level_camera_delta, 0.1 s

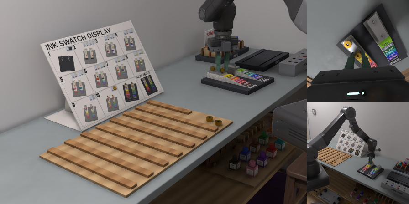R 251 500 1577, 0 100 0, 98 0 19, 21. Base. Camera 566, -2 37 93, 100 4 0

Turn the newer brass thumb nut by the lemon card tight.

R500500501500552500480 B500500500
